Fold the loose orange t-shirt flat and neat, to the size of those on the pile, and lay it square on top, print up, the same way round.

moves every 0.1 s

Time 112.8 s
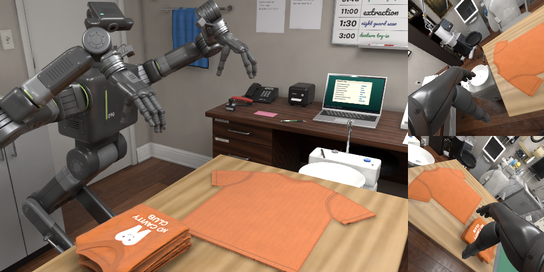C520 R459571475500600500591500458096t515488623i521606624m504606625r487607622l472604602e377564456 L525556562500600500409500542096t515512623i521394624m504394625r487393622l472396602e503539646

R499499501 L499499502
B503497497
B511488491
R500499500 B521476482
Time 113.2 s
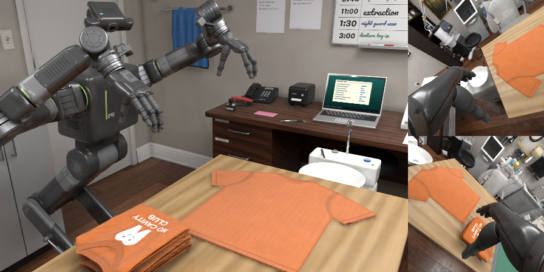C520 R458570471500600500590500456096t515488623i521606624m504606625r487607622l472604602e376564454 L525556558500600499410500543096t515512623i521394624m504394625r487393622l472396602e505539642

B529466474
B534459468
B536456467
B535458469
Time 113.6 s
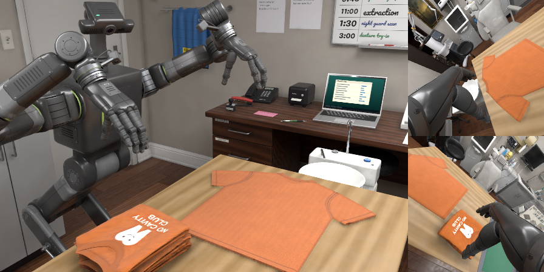C520 R453571441500600501585501448096t515488623i521606624m504606625r487607622l472604602e369565435 L527557521500600501414499552096t515512623i521394624m504394625r487393622l472396602e514539611

B530464473
B522474480
B513485488
hold
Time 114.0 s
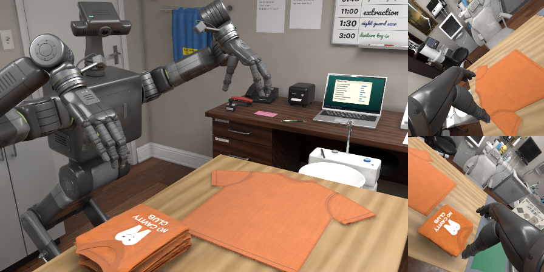C520 R447571426500600501583501444096t515488623i521606624m504606625r487607622l472604602e364564421 L526556501500600501417500556096t515512623i521394624m504394625r487393622l472396602e519539589

hold
hold
hold
L500501495
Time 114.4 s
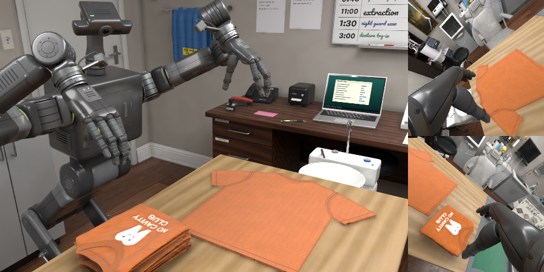C520 R448571428500600500583500444096t515488623i521606624m504606625r487607622l472604602e364564422 L527556503500600500417500556096t515512623i521394624m504394625r487393622l472396602e519539589

hold
hold
hold
hold
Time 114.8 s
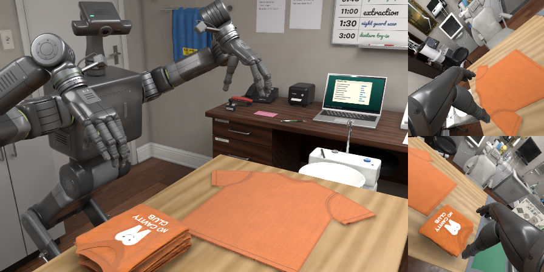C520 R448571427500600500583500444096t515488623i521606624m504606625r487607622l472604602e364564422 L527556502500600500417500556096t515512623i521394624m504394625r487393622l472396602e519539588

hold
hold
R508502508t500505501i500495501m500495500r500495500l500497502 L497506506t500495501i500505501m500505500r500505500l500503502
R517504515t500510501i500490501m500489500r500489500l500492504 L494514511t500490501i500510501m500511500r500511500l500508504
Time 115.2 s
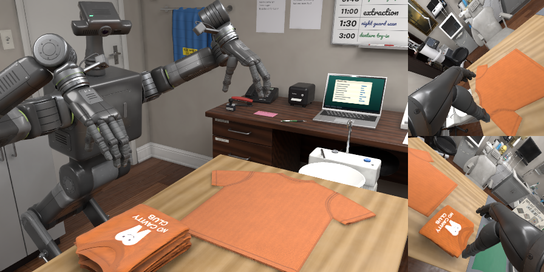C520 R450572428500600501583501444096t515491624i521602625m504604625r488604622l472603603e365564422 L526558503500600500417500556096t515509624i521398625m504396625r488396622l472397603e519539589

R525507522t500511501i500488501m500488500r500488500l500491504 L492520516t500489501i500512501m500512500r500512500l500509505
R528508524t500513500i500488500m500488500r500488500l501492504 L492522518t500487500i500512500m500512500r500512500l501508504
R529512525t500512500i500489500m500488500r500488500l501494503 L491525518t500488500i500511500m500512500r500512500l501507503
R530514525t500512500i500489500m500488500r500488500l500491503 L489528518t500488500i500511500m500512500r500512500l501509502
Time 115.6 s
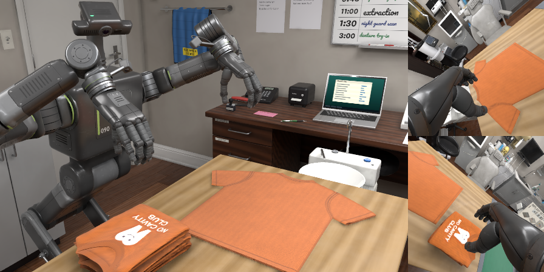C520 R461576437499600500583501444066t515506624i521587626m504588625r488588622l473593608e376564420 L523568510500600500417500556066t515494624i521413626m504412625r488412622l473408608e521544596

R531517526t500513500i500489500m500488500r500488500l500489502 L489531518t500487500i500511500m500512500r500512500l500512502
R531520526t500512500i500488500m500488500r500488500l500488500 L489533518t500489500i500511500m500511500r500511500l500512500e503514520
R529523524t500501500i500497500m500497500r500495500 L490534518t500492500i500504500m500502500r500505500l499506500
R527525523t500508499i500495499m500498499r500495500l499494498 L490536517t500501500i500501500m500501500l500499500
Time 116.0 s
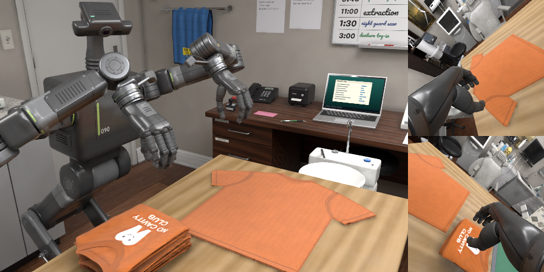C520 R472584446499600500583501444044t515517624i521576626m504576625r488576622l473578610e390565420 L519580516500600500417500556044t515482624i521424626m504423625r488423622l473421609e523550603

R525526520t500499500i500497500m500498500l499505499 L490537516t500498500i500502500m500502500r500502500l500502500
R522528517t500503500i500496500m500495500r500497500l500501500e521507503 L491538514t501489498i500508499m500505499
R518529513t500502500l500497500 L492538513t500499500i500502500m500502500l500501500
R515529510t501514498i500494499m500498499 L493538511t500493499i500504499m500503499l500501500
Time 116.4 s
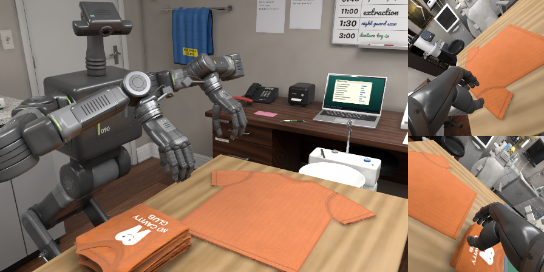C520 R482595453499600500583501444039t515519624i521573625m504573625r488573622l472578609e399568421 L516595522500600500417500556034t516476624i521428625m504426625r488425622l473422609e524558609

R512532508t500501500i500499500m500499500l500499500 L494538509t499505501i500497501m500500501l500501500
R510533506t500506499i500496499m500497499l500499500 L495536507i500498500
R509535506t499495501i500503501m500500501 L495535506e500514505
R507535505 L495533506
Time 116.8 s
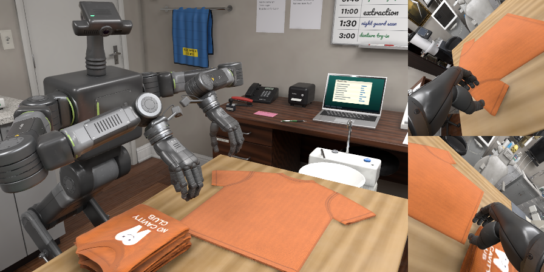C520 R487611456499600500583501444032t515524624i521571625m504572625r488573622l472575609e403574422 L514613525500600500417500556040t515481625i521426625m504425626r488425622l473423609e524566612

R505534503 L496531505
R504533502499500499500i500501500 L497529504
R503529501 L498525502
R501525501 L498521502
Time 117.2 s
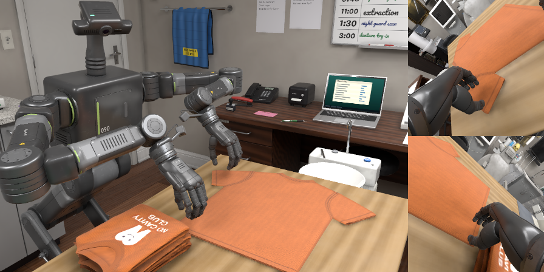C520 R489624456500600500583500444036t515522624i521573626m504572626r488573622l472575609e404581423 L513624526500600500417500556040t515481625i521425625m504425626r488425622l473423609e524572613

R500514500 L498513501
hold
hold
R499499501
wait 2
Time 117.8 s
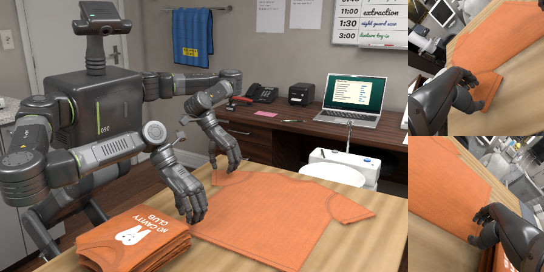C520 R489627456500600499583500444036t515522624i521573626m504572626r488573622l472575609e404583423 L512627526500600500417500556040t515481625i521425625m504425626r488425622l473423609e524574613

hold
R499498500 L499498501
R499497500
hold
L500498500
